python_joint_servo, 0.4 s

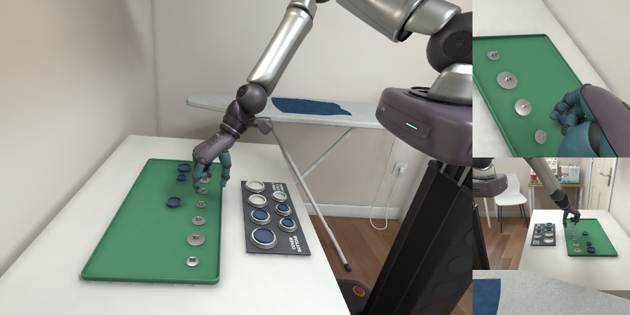R joints 43 71 39 104 26 -5 -91, 538 6 70, -3 4 -100, 84 54 0, 34, tips 14 13 124, 15 81 125, 6 43 74, -10 40 66, -21 40 59. Torso joints 782. Camera 492 576 433, -2 -90 -44, -100 -2 8
arm.servo_j([0.749, 1.231, 0.679, 1.809, 0.446, -0.087, -1.580])
arm.gripper.move(0.034)
arm.move_thumb(0.014, 0.013, 0.124)
arm.move_index(0.015, 0.081, 0.125)
arm.move_middle(0.006, 0.043, 0.074)
arm.move_ring(-0.010, 0.040, 0.066)
arm.move_little(-0.021, 0.040, 0.059)
torso.move(0.782)

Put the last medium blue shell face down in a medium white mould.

arm.servo_j([0.519, 1.265, 0.541, 1.508, 0.494, 0.043, -1.504])
arm.gripper.move(0.035)
arm.move_thumb(0.014, 0.012, 0.124)
arm.move_little(-0.021, 0.039, 0.060)
